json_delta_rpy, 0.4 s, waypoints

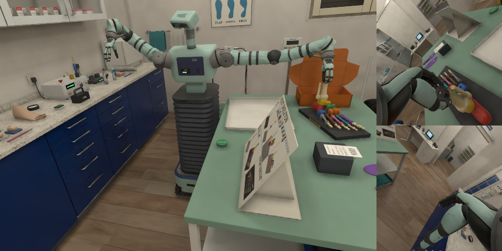R 392 -400 396, 0 0 -100, 100 0 0, 81, tips 13 -10 103, 18 89 104, 3 90 105. L 251 805 217, 1 0 -100, -99 -14 -1, 29, tips 14 -18 104, 18 -59 105, 3 -60 105. Base. Camera 1639 436 600, -86 -27 -44, -27 96 -8

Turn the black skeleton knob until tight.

{"right": {"position": {"x": 0.1, "y": 0.2, "z": 0.3}, "thumb": {"thumb_x": 0.0, "thumb_y": 0.1, "thumb_z": 0.0}}, "left": {"position": {"x": 1.1, "y": 0.9, "z": -1.1}, "rotation": {"roll": 0.0, "pitch": 0.1, "yaw": 29.9}, "grip": 0.50, "thumb": {"thumb_x": -0.5, "thumb_y": 5.0, "thumb_z": 0.0}, "index": {"index_x": 0.0, "index_y": -5.5, "index_z": 0.0}, "middle": {"middle_x": 0.0, "middle_y": -4.6, "middle_z": 0.0}}, "base": {"forward": -0.1, "left": -0.2, "turn_left": 0.0}}
